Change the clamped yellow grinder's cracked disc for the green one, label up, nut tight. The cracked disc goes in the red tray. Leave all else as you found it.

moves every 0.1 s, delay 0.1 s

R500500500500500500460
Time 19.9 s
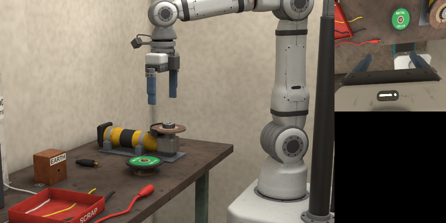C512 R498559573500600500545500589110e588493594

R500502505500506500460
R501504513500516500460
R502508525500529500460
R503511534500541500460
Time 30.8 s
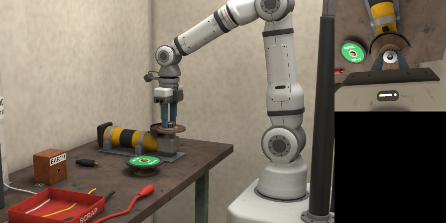C512 R501592635500600500534500594039e577493599

R499496500500438500500
R499496500500438500500
R499496499500438500500
R499496499500438500500
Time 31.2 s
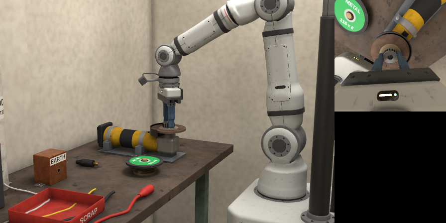C512 R501592635500600500450500586039e577493599

R500496499500438500500
R500496499500438500500
R500496499500439500500
R500496499500439500500
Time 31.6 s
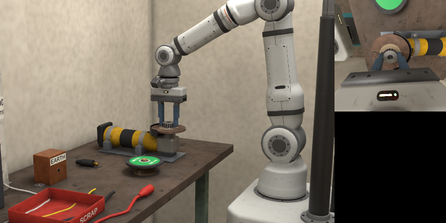C512 R501592635500600500401500517039e577493599

R500496499500438500500
R500496499500442500500
R500496499500462500500
hold
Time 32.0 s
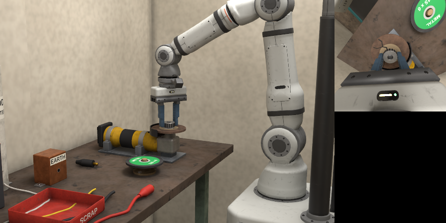C512 R501592635500600500416500445039e577493599

hold
R500497499500500500500
hold
R500497499500500500510
R500497499500501500509
hold
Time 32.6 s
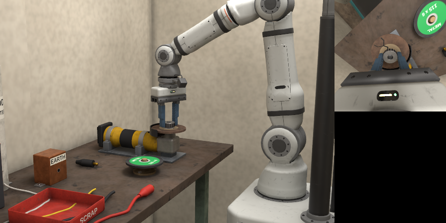C512 R501592635500600500418500443039e577493599

hold
R501500500500504500500
R501500500500524500500
R501500500500546500500
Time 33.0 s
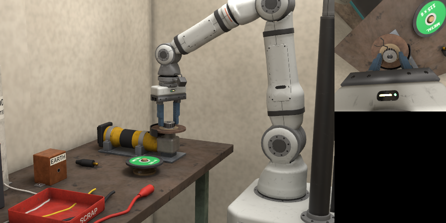C512 R501591635500600500415500448048e578493598

R500501500499559500500
R500501500500562500500
R500500500500562500500
R500500500500561500500
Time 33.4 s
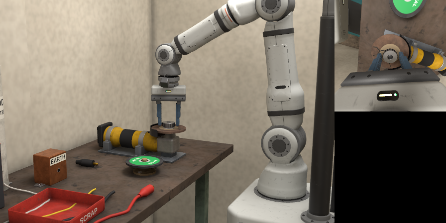C512 R501591635500600500404500526048e577493599

R500500500500561500500
R500500500500562500500
R500500500500562500500
R500500500500562500500
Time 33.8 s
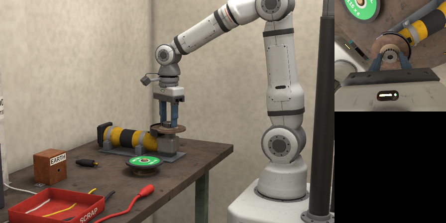C512 R501591635500600500458500591048e577493599

R500500500500561500500
R500500500500561500500
R500500500500562500500
R500500500500562501500
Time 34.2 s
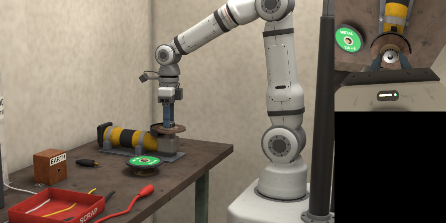C512 R501591635500600500542500591048e577493599

R500500500500562501500
R501500500500561500500
R500501500500561500500
R500501500500562500500
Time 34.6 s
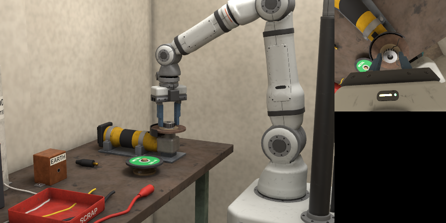C512 R501591635500600500597500526048e577493599

R500500499500562500500
R500500500500562500500
R500500500500561501500
R500500500500561501500
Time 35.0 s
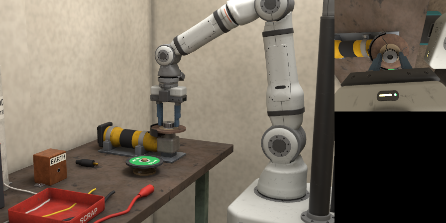C512 R501592635501600500582500442048e577493599

R500500500500562500500
R500500500500558500460
R500500500500537500460
R501499500500515500460
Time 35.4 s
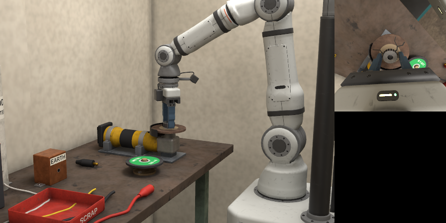C512 R501592635500600500513500401048e577493599

R500500500500503500460
R500500499500500500490
R500500500500500500490
R500500500500496500490
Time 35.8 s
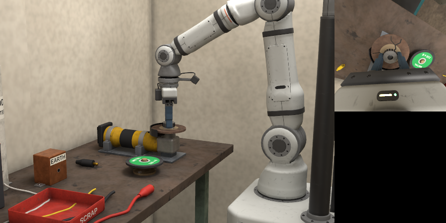C512 R501592635500600500507500400039e577493599

R500499500500475500500
R500498500500453500500
R500497500500441500500
R500496500500439500500
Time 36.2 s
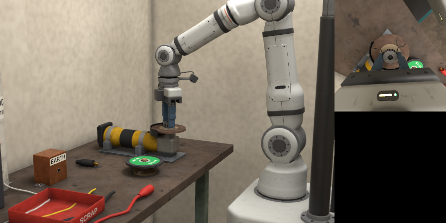C512 R501592635500600500558500418039e577493599

R500496500500438500500
R500496500500438500500
R500496500500438500500
R500496500500439500500
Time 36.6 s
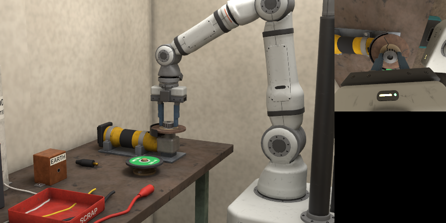C512 R501592635500600500600500492039e577493599

R500496500500439500500
R500496500500438500500
R500496500500438500500
R500496500500438500500
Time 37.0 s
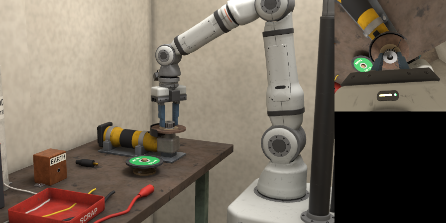C512 R501592635500600500570500571039e577493599

R500496500500438500500
R500496500500438500500
R500496500500438500500
R500496500500438500500
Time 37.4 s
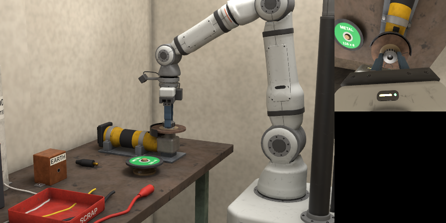C512 R501591635500600500491500600039e577493599

R500496500500439500500
R500496500500439500500
R500496500500438500500
R500496500500438500500
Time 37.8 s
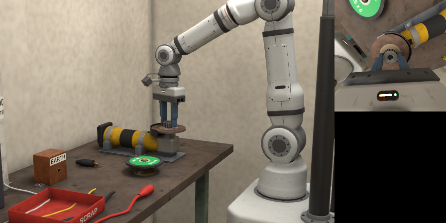C512 R501591635500600500418500557039e577493599

R500496500500438500500
R500496500500438500500
R500496500500438500500
R500496500500443500500
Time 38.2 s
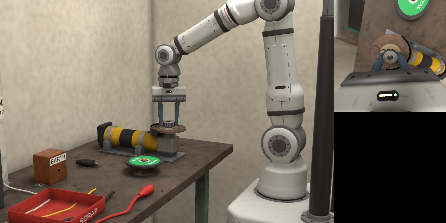C512 R501591635500600500404500473039e577493599

R500496500500463500500
R500496500500485500500
R500496500500497500500
hold
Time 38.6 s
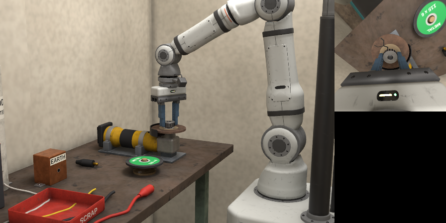C512 R501591635500600500417500444039e577493599

R500496500500500500510
R500496500500500500509
hold
hold
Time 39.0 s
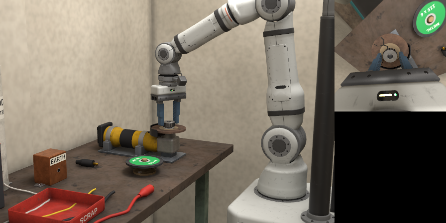C512 R501590635500600500418500443048e578493598

R500501499500504500500
R501501499500524500500
R501501500500546500500
R500501500500559500500
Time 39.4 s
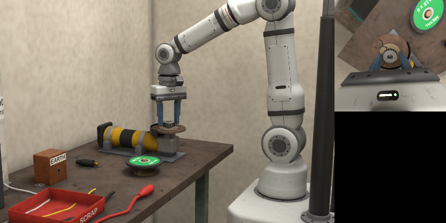C512 R501590635500600500404500472048e578493598

R500500500500562500500
R500500500500562500500
R500500500500561500500
R500500500500561500500
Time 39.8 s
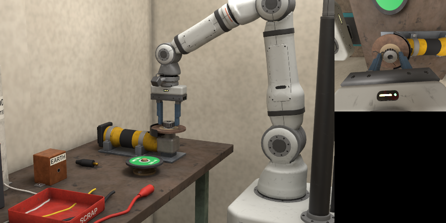C512 R501591635500600500417500556048e577493598

R500500500500562500500
R500500500500562500500
R500500500500562500500
R500500500500561500500
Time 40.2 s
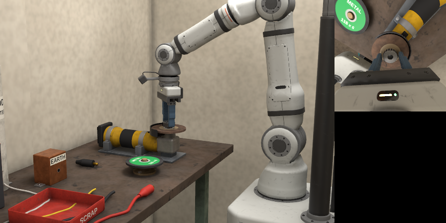C512 R501591635500600500490500599048e577493599

R500500500500561500500
R500500500500562500500
R500500500500562500500
R500500500500562501500
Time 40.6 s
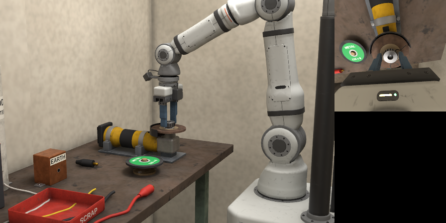C512 R501591635500600500569500572048e577493599

R500500500500561501500
R501500500500561500500
R500500500500562500500
R500501500500562500500
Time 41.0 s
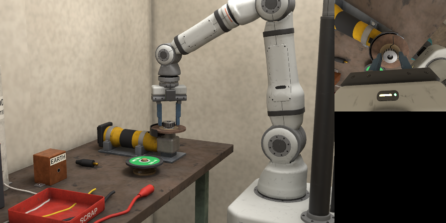C512 R501591635500600500600500493048e577493599

R500500500500562500500
R500500500500561500500
R500500500500561501500
R500500500500562501500
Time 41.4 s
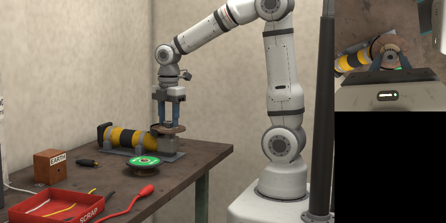C512 R501591635500600500559500419048e577493599

R500500500500558500460
R500500500500537500460
R500500500500515500460
R501500500500503500460
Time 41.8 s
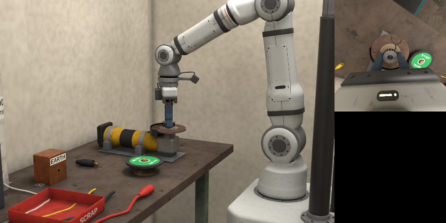C512 R501591635500600500508500400039e577493599

R501500500500496500500
R501499500500475500500
R501498500500453500500
R501497500500441500500
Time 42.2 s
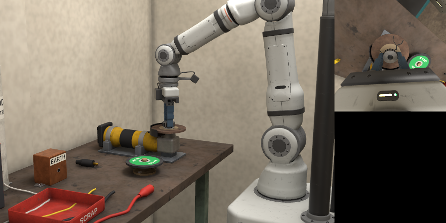C512 R501591635500600500539500408039e577493599

R500496500500438500500
R500496500500438500500
R500496500500438500500
R500496500500438500500
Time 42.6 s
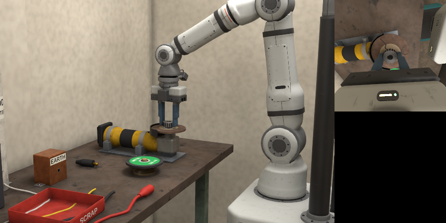C512 R501591635500600500595500470039e577493599

R500496500500438500500
R500496500500438500500
R500496500500438500500
R500496500500438500500
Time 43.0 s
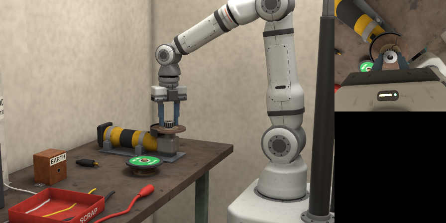C512 R501591635500600500584500554039e577493599

R500496500500439500500
R500496500500439500500
R500496500500438500500
R500496500500438500500
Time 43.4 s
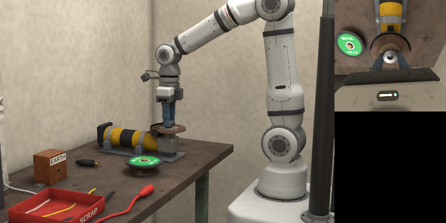C512 R501591635500600500513500599039e577493599

R499496500500438500500
R499496499500438500500
R499496499500438500500
R500496499500438500500
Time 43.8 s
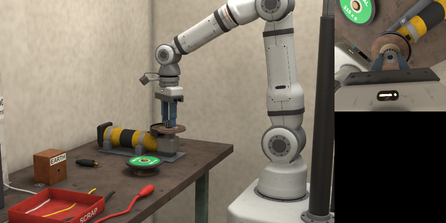C512 R501591635500600500432500573039e577493599

R500496499500439500500
R500496499500439500500
R500496499500438500500
R500496499500438500500
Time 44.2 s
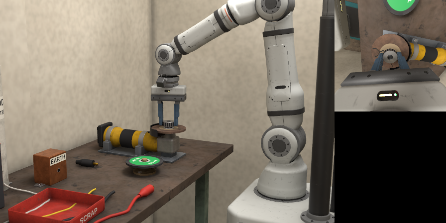C512 R501591635500600500400500495039e577493599

R500496499500442500500
R500496499500462500500
hold
hold
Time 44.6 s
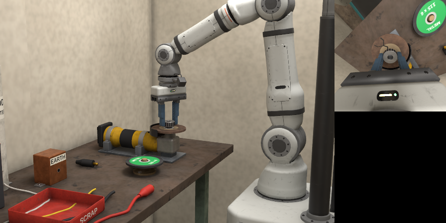C512 R501591635500600500418500443039e577493599

R500496499500500500500
hold
R500496499500500500510
R500496499500501500509
hold
R501501500
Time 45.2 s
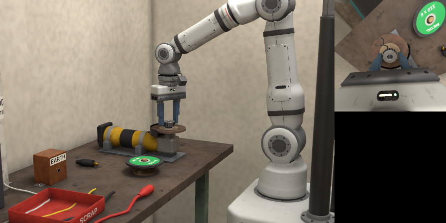C512 R501590635500600500418500443048e578493598

R501501500500504500500
R501501500500524500500
R500500500500546500500
R500500500500559500500
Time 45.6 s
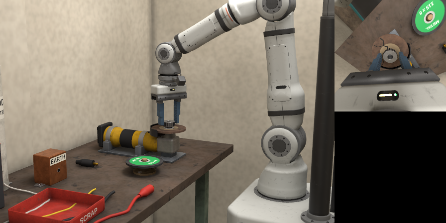C512 R501590635500600500407500463048e578493598

R500500500500561500500
R500501500500562500500
R500501500500562500500
R500500500500562500500
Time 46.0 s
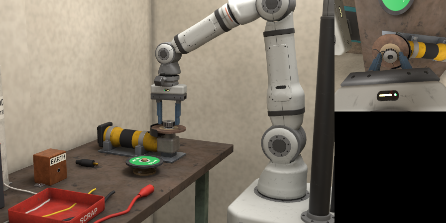C512 R501590635500600500412500547048e578493598

R500500500500561500500
R500500500500561500500
R500500500500562500500
R501500500500562501500
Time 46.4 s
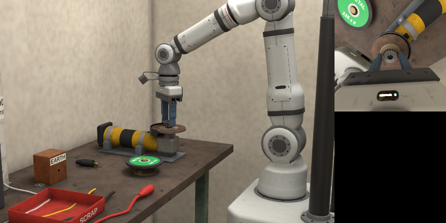C512 R501590635500600500478500598048e577493599

R500500500500562501500
R500500500500561500500
R500500500500561500500
R500500500500562500500
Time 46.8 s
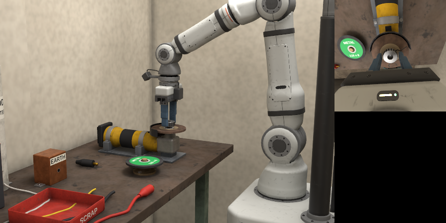C512 R501591635500600500561500579048e578493598

R500500500500562500500
R500500500500562500500
R500500500500561501500
R500500499500561501500
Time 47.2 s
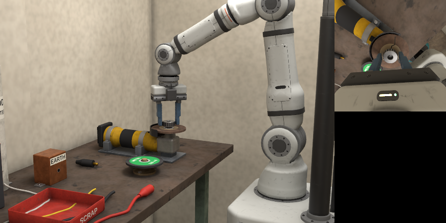C512 R501591635500600500600500504048e578493598

R500500500500562500500
R500500500500562500500
R500500500500562500500
R500500500500561501500
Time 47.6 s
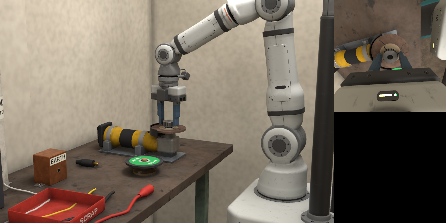C512 R501591635500600500567500426048e577493599

R500500500500557500460
R500500500500537500460
R500500500500515500460
R500500500500503500460
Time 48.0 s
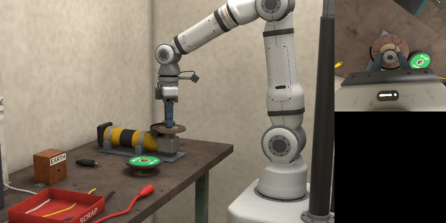C512 R501591635500600500509500400040e577493599

R500500500500496500500
R500499500500476500500
R500498500500453500500
R500497500500441500500
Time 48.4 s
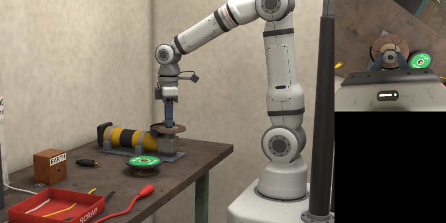C512 R501591635500600500529500404039e577493599

R500497500500439500500
R500497500500439500500
R500497500500438500500
R500497500500438500500
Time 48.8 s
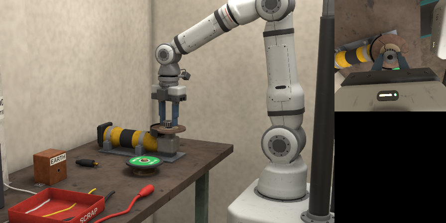C512 R501591635500600500592500460039e578493598

R500497500500438500500
R500497500500438500500
R500497500500438500500
R500497500500439500500
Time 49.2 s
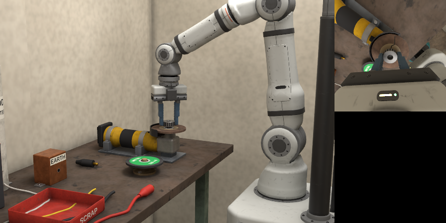C512 R501591635500600500589500545039e578493598

R500497500500439500500
R500497500500438500500
R500497500500438500500
R500497500500438500500
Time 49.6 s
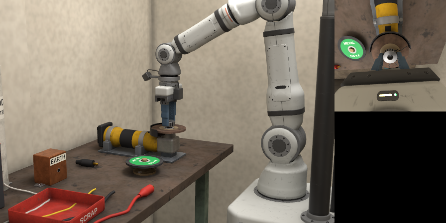C512 R501591635500600500523500597039e578493598

R500497500501438500500
R500497500501438500500
R500497499500438500500
R500497499500438500500
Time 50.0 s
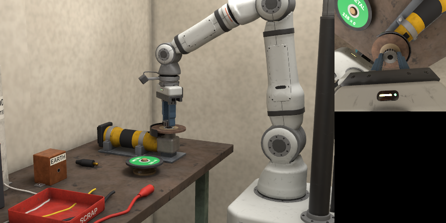C512 R501590635500600500440500580039e578493598

R500497499501439500500
R500497499500439500500
R500497499500438500500
R500499500500438500500
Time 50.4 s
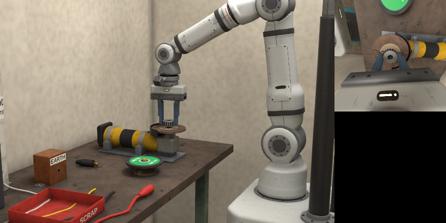C512 R501590635500600500400500506039e578493598

R500500500500442500500
R501500500500463500500
R501500500500485500500
hold
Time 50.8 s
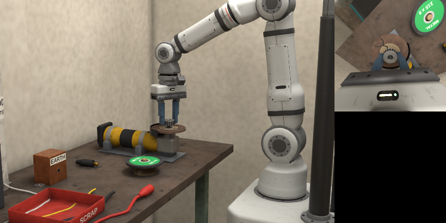C512 R501590635500600500417500444039e578493598

R500499500
hold
hold
hold
R500499500
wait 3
R500498500
R500496500
